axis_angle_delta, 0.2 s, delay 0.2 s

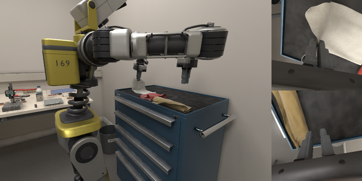R 479 -212 527, 0 6 -100, 100 2 0, 16. L 486 228 495, -2 19 -98, 6 -98 -19, 5. Base. Camera -117 -626 614, 55 81 -20, 83 -56 0

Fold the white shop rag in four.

right position: 0.0 0.0 0.0
left position: 0.2 -3.4 -0.1; rotation: 1.00 0.06 0.00 6.0; gripper: 0.4
base: 0.0 0.0 0.0
